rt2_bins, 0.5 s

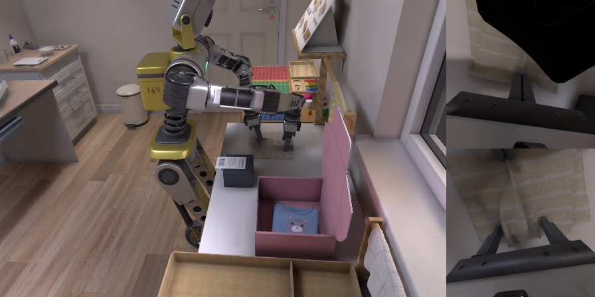R 421 104 20, -16 2 -99, 7 100 1, 80. L 308 118 46, 24 -3 -97, -7 -100 1, 2. Base. Camera 254 -1125 810, -8 83 -55, 100 5 -6

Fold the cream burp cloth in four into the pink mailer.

0 127 128 122 128 128 128 70 128 128 128 128 128 128 255 128 128 128
